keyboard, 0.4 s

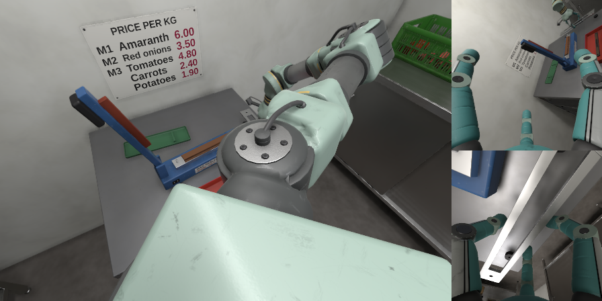R 166 617 607, 0 100 1, 89 0 46, 62, tips 0 -42 146, 32 20 146, -32 20 146. L -429 248 9, 39 7 92, 83 41 -38, 142, tips 0 82 147, 71 -41 147, -71 -41 147. Base. Head -73 51. Camera 692, 0 77 63, 100 0 0

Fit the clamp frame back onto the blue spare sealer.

R> a80 r39 s32 e32 x15
